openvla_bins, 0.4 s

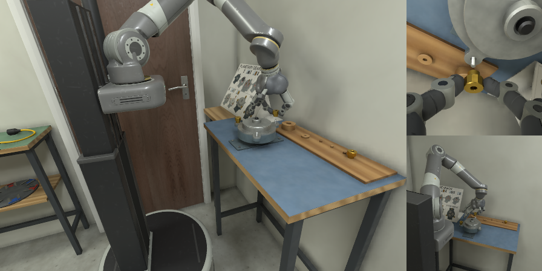R 296 -103 801, 34 68 65, -73 -25 64, 21, tips 0 -24 175, 30 95 176, 0 20 177, -30 95 176. Camera 372, -7 -91 -41

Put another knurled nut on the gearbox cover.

128 135 130 128 127 130 10 128 128 128 128 128 128 128 128 128 128 128 128
